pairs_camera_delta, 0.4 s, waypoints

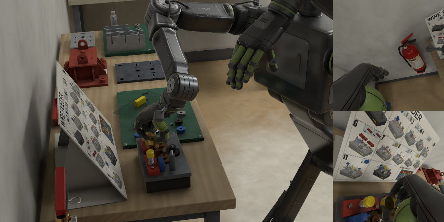R -37 85 1501, 10 81 58, -88 -20 44, 13, tips 17 27 107, 17 66 108, 6 44 68, -9 40 61, -21 40 54. L 189 -81 1166, 4 88 48, 85 -28 45, 96, tips 15 12 123, 21 -106 124, 4 -106 125, -13 -107 122, -28 -104 102. Base. Camera 1766, -4 -88 -47

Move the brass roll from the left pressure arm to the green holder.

R: position x=+4 y=-41 z=+16 rotation rx=+0.3 ry=+5.4 rz=+3.0 grip=-13 thumb thumb_x=+0 thumb_y=+6 thumb_z=-3 index index_x=+1 index_y=-6 index_z=-2 middle middle_x=+0 middle_y=+0 middle_z=-4 ring ring_x=-1 ring_y=+1 ring_z=-4 little little_x=+0 little_y=+0 little_z=-3 | L: position x=+0 y=+0 z=+0 rotation rx=-0.1 ry=+0.0 rz=+0.0 | base forward=+0 left=+0 turn_left=+0.0
